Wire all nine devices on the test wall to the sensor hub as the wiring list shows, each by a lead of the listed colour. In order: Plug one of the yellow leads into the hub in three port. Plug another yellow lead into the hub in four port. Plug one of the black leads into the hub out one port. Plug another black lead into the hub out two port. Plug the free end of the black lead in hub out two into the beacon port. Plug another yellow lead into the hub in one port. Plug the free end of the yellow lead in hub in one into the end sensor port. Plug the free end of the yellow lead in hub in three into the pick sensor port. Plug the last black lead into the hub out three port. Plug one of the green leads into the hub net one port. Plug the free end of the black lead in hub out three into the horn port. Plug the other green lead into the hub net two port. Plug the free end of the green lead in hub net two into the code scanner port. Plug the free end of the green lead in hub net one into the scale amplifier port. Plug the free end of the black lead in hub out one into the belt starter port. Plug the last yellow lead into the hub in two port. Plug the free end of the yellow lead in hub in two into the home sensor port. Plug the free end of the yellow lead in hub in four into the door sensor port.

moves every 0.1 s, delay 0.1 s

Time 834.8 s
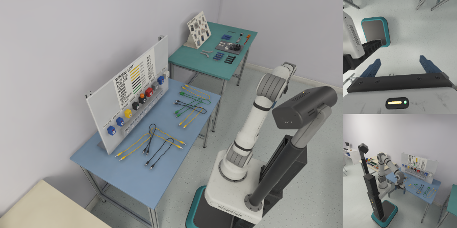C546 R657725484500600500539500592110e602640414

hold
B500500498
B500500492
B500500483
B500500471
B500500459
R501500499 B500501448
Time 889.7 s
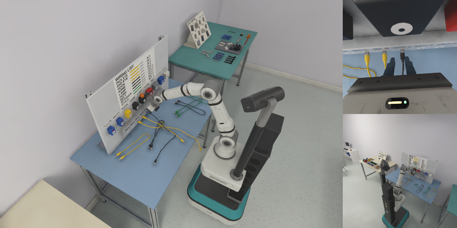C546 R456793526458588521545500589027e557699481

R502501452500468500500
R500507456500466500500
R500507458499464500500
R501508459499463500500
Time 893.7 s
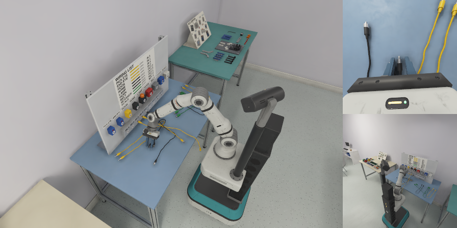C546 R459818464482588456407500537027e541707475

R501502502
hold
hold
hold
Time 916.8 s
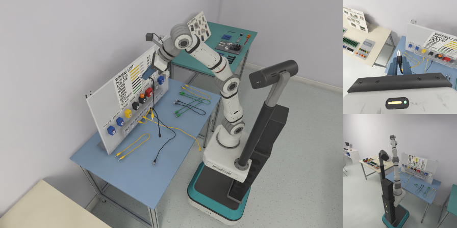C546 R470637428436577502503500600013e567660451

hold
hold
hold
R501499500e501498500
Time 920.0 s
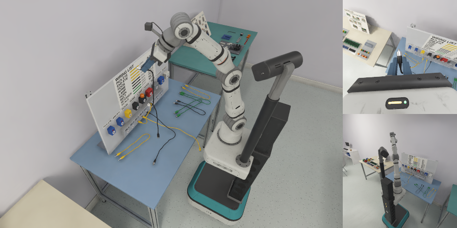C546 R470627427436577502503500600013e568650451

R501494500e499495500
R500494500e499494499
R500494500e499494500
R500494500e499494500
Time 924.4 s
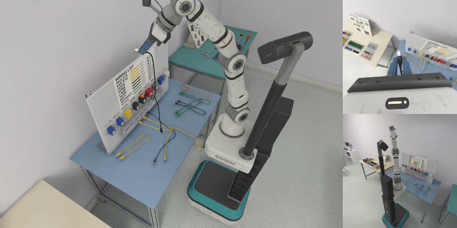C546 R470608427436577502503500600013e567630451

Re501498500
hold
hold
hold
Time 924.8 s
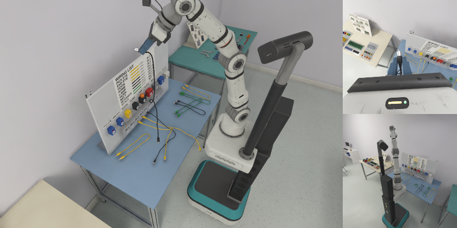C546 R470607427436577502503500600013e568630451

hold
hold
hold
hold
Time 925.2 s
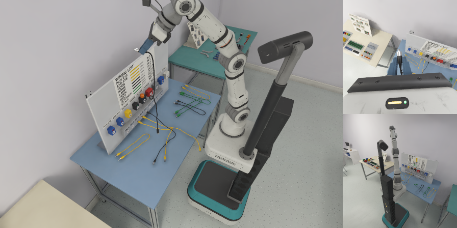C546 R470607427436577502503500600013e568630451

hold
hold
hold
R500500500
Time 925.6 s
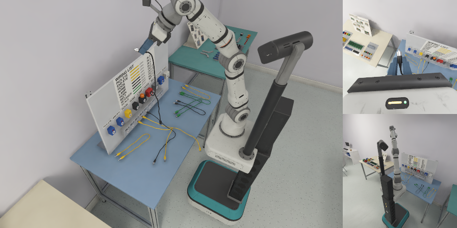C546 R470607427436577502503500600013e568630451

R500503500e500503500
R500507500e499508500
R500512500e499513499
R500517500e499518499
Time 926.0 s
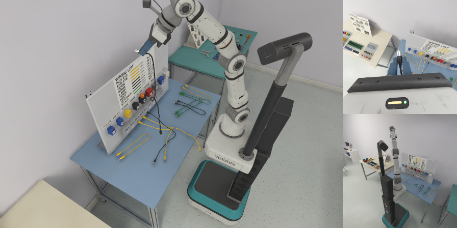C546 R470609427436577502503500600013e568631451

R500522500e500521500
R501526501e504522501
R501529501e508521503
R501528500e506522502
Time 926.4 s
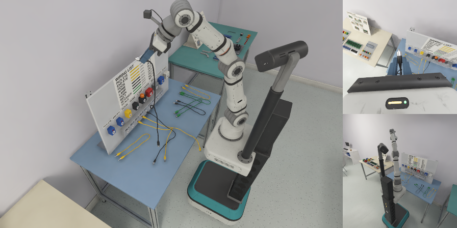C546 R470619428436577502503500600013e569639451

R500526500e502523501
R500523500e499524499
R500523500e499524499
R501523500e499524499
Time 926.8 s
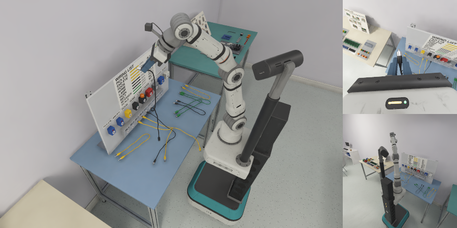C546 R470630428436577502503500600013e570650452

R500524500e499524500
R500524500e500524500
R500522500e498524499
R501522500e499523499
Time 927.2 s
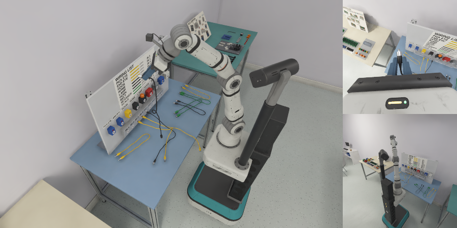C546 R470639428436577502503500600013e570657452

R500523500e500523500
R500523500e499523500
R500522500e499523499
R500522500e499523500
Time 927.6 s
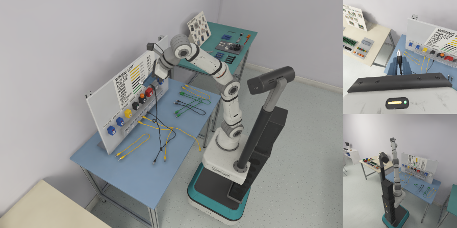C546 R470648428436577502503500600013e570667452

R500523500e500523500
R501523501e501523500
R501524500e500523500
R500523500e499524499
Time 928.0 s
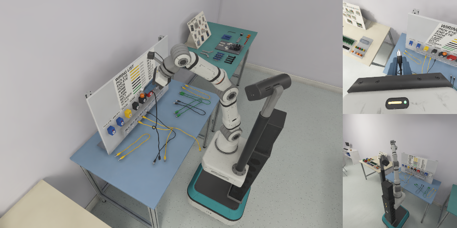C546 R470657428436577502503500600013e570676452

R500523500e498524499
R500523500e499524499
R501522500e498524499
R501519500e494525497
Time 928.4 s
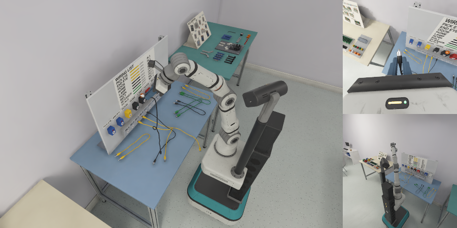C546 R470667428436577502503500600013e570685452

R500515500e491524496
R499511500e493517497
hold
hold
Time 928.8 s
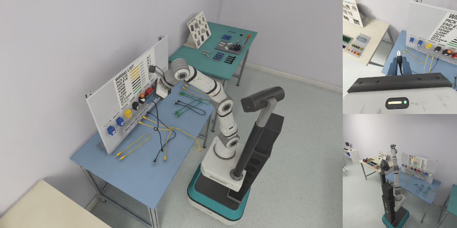C546 R470672427436577502503500600013e567695451

hold
hold
hold
hold
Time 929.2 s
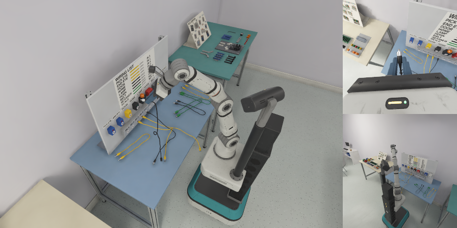C546 R470672427436577502503500600013e567695451

hold
R496503510501501500500
R491505520501503500500
R487503527500504500500
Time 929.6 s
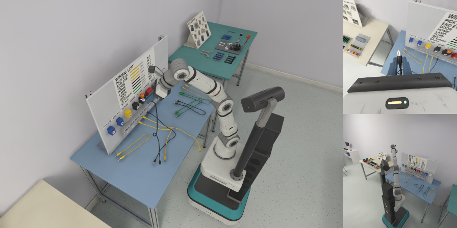C546 R469673430436577503504500600013e568695451

R486500527500504500500
R487500526500504500500
R487500526501504501500
R488500526501503502500
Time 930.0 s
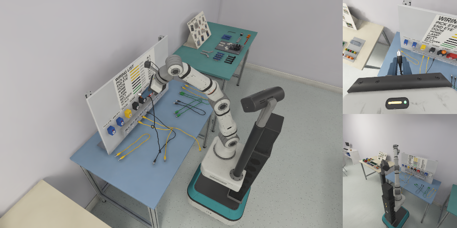C546 R464674440436577506509500600013e564695454

R487501526500503502500
R487501527500504502500
R487501526500504502500
R487505525501504501500
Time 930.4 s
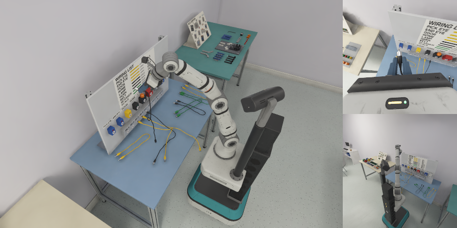C546 R459674451435575509514500599013e562696457

R488511526500503500500
R488519526500504499500
R490526526500504497500
R499537525499503492500
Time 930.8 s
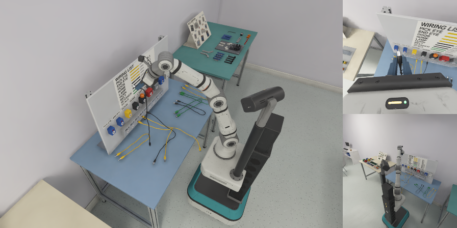C546 R453681463436576513519499598013e563696461

R509548526497503487500
R516555527496503483500
R519556528496504482500
R518555530497504486500
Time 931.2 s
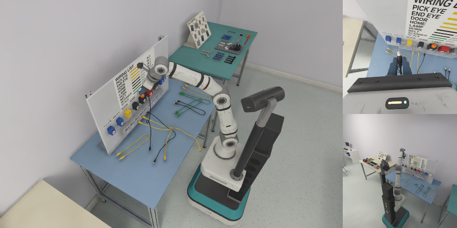C546 R457699472450586512523500597013e567694464

R518553533498505491500
R519550535499505496500
R518549537500506498500
R518548539500506499500
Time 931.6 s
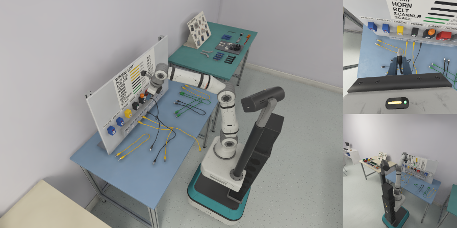C546 R464720485461591512529500596013e575692467

R518546539500506500500
R518546540500506500500
R518546540500506500500
R517547540501506500500
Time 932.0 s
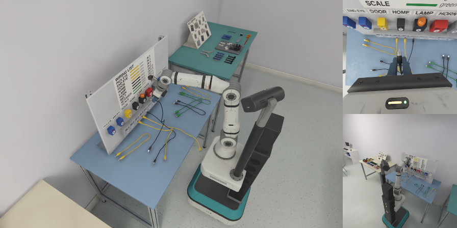C546 R472741503463591515538500593013e584690468

R514548540501505501500
R510549539501505501500
R506550539501505502500
R501551537502505502500
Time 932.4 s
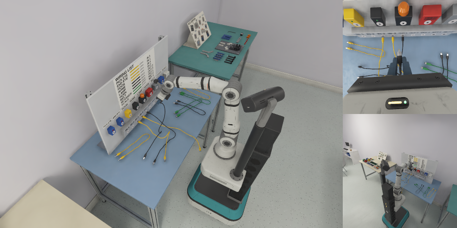C546 R476758517463591518543500590013e584690470

R497552536502504503500
R490552535502503503500
R486552533502502502500
R481550529501501502500
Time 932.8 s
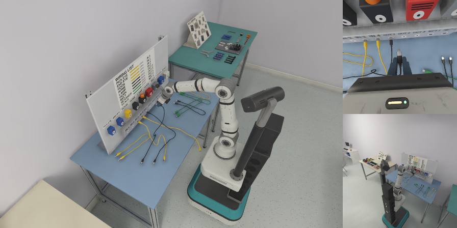C546 R474782533460589522548500588013e572693478

R478546525501501502500
R479536519
R483525512
R490512506
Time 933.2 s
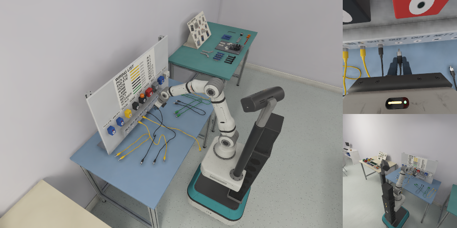C546 R466797541459588523549500587013e560699486

R496504502
R499500500
hold
hold
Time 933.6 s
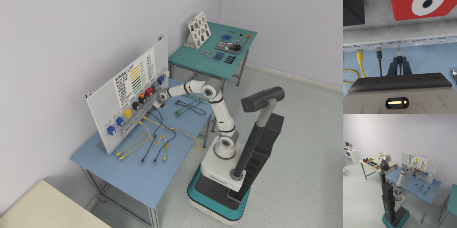C546 R465799542459588523549500587013e559700487

hold
R499499501
R496499501500499500500
R495499502
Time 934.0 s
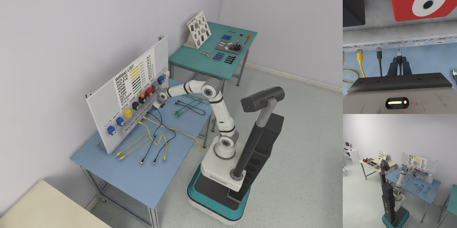C546 R464798542459588523549500587013e558700487

R494500502
R495500503
R495500503
R495499503
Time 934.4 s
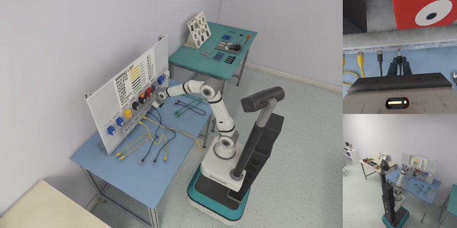C546 R463799543459588523548500588013e557701488

R493499504
R492499504
R492499504
R491499504
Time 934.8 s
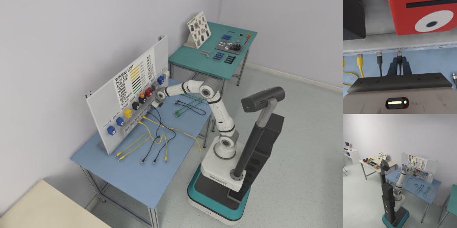C546 R461799544460589523548500588013e556702489

R491499504
R490499505
R499500500501500501500
hold
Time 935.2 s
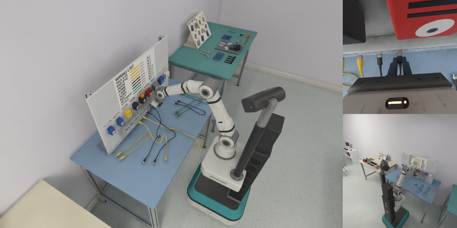C546 R461799544461589522548499587013e555702489

hold
hold
hold
hold
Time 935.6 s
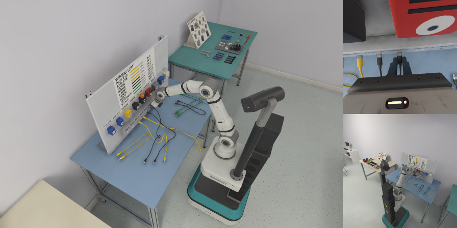C546 R461799544460589523549499587013e555702489

R500498499500500501500
R501498499
hold
hold
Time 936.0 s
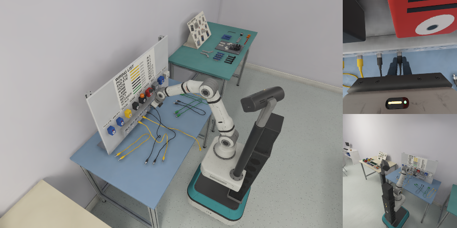C546 R461799544460588523549500587013e555702489

hold
hold
hold
hold
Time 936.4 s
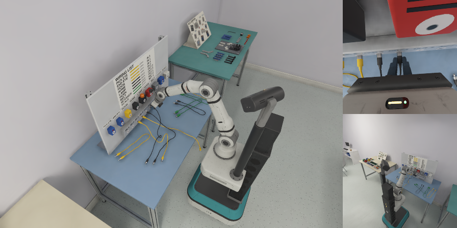C546 R461799544459588523549500587013e555702489

hold
hold
hold
hold
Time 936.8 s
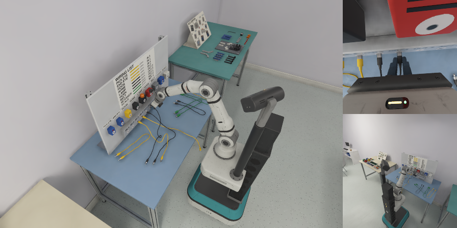C546 R461799544459588523549500587013e555702489

R500499500
hold
hold
hold
hold
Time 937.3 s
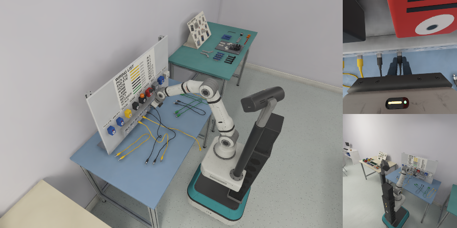C546 R461799544459588523549500587013e555702489

R500499500500500500515
R500499500500500500514
hold
hold
hold
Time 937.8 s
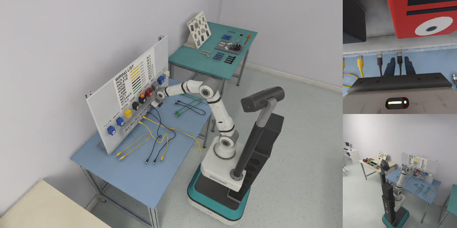C546 R461799544460588523549500587027e555702489

hold
R503495497
R507486492
R509478480500497501500
R508477462500492501500
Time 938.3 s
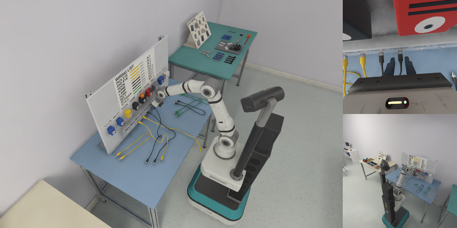C546 R462795542459588523549500587027e557701487

R504484446500486500500
R498494435500479500500
R495503431500473500500
R493507430500468500500
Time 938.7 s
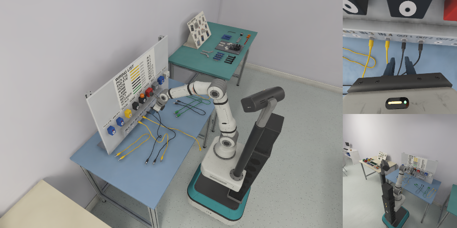C546 R463790517454588512523499597027e566695477

R493508429500465500500
R493508430499463500500
R494508430499462500500
R495507431499462500500
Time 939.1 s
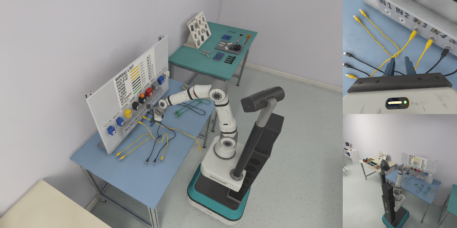C546 R461794489454588489475499597027e565695473

R496507431499462500500
R496507431499462500500
R496508430499463500500
R496508430499465500500
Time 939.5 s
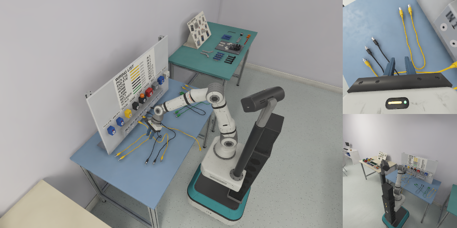C546 R459796465464588470435499576027e561696470

R496510432499469500500
R497514436499473500500
R497518448499479500500
R498522466499487500500
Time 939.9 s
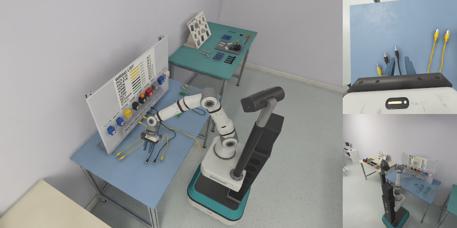C546 R458801439479588458410500544027e552700464

R499520484
R500513494500498500500
hold
hold
